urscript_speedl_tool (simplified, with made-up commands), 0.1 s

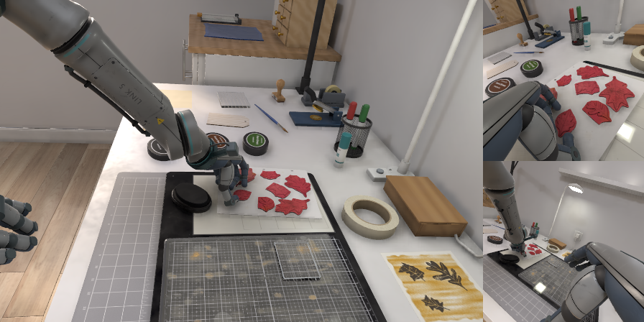R -223 237 210, 18 87 45, 89 -34 31, 93, tips 15 -10 122, 21 103 119, 4 105 123, -13 105 119, -28 101 98. L 42 468 595, 38 91 -17, -35 -3 -94, 22, tips 16 -19 106, 17 -76 105, 7 -36 86, -9 -31 77, -18 -32 69. Camera 478, 5 54 84, 100 -9 0

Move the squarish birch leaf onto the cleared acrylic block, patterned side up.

right: speedl(in_tool([0.000, 0.000, 0.000, 0.00, 0.00, 0.00]), a=5)
right: rq_move(0)
right: set_thumb([0.000, 0.000, 0.000])
right: set_index([0.000, 0.000, 0.000])
right: set_middle([0.000, 0.000, 0.000])
right: set_ring([0.000, 0.000, 0.000])
right: set_little([0.000, 0.000, 0.000])
left: speedl(in_tool([0.073, -0.044, -0.036, -0.07, -0.01, 0.15]), a=5)
left: rq_move(192)
left: set_thumb([0.000, 0.000, 0.000])
left: set_index([0.000, 0.000, 0.000])
left: set_middle([0.000, 0.000, 0.000])
left: set_ring([0.000, 0.000, 0.000])
left: set_little([-0.001, -0.001, 0.014])
